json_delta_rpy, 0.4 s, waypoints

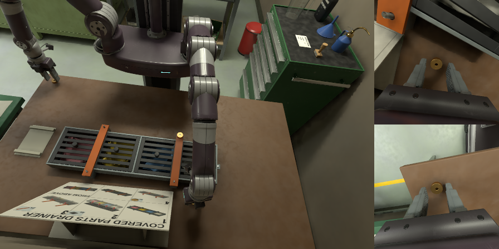R 85 -548 34, 0 0 -100, 1 100 0, 40. L 625 247 35, 3 1 -100, -26 97 0, 45. Base. Camera 770 166 812, -53 3 -85, -8 99 8

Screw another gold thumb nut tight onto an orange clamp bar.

{"right": {"position": {"x": 0.1, "y": 0.1, "z": -16.2}, "rotation": {"roll": -0.2, "pitch": 0.1, "yaw": 0.0}, "grip": 0.42}, "left": {"position": {"x": 2.1, "y": 0.5, "z": -16.3}, "rotation": {"roll": 0.0, "pitch": -0.2, "yaw": 0.0}, "grip": 0.43}}
